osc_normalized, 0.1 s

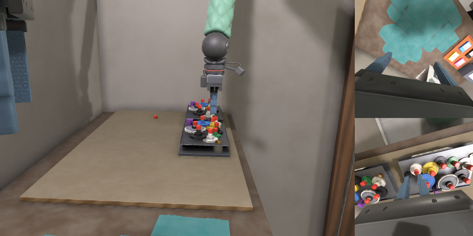R 227 -623 907, 0 0 -100, 42 91 0, 21. L 739 -13 1094, 0 0 -100, 0 100 0, 110. Base. Camera 693 297 1153, -33 -91 -26, -94 34 0

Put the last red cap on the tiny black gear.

[0.051, -0.118, 0.031, 0.000, 0.000, 0.000, 0.62, 0.000, 0.000, 0.000, 0.000, 0.000, 0.000, -1.00, 0.000, 0.000, 0.000]
